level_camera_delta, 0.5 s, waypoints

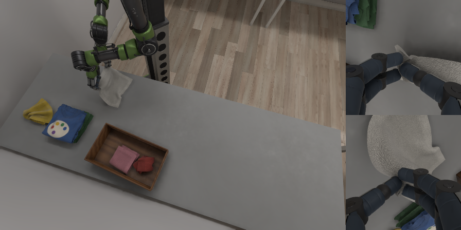R -430 897 673, 2 90 -43, 62 -35 -70, 0, tips 0 -10 145, 12 2 145, -12 3 145. L -478 897 518, -18 93 -33, 24 36 90, 0, tips 0 4 141, 12 -9 145, -12 -9 145. Base. Camera 1835, 1 94 34, 100 -1 0

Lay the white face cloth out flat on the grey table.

R528500491500500499500t500524486i500483491m500483490 L529501490500500500500t500485492i500515493m500514493 B517481501
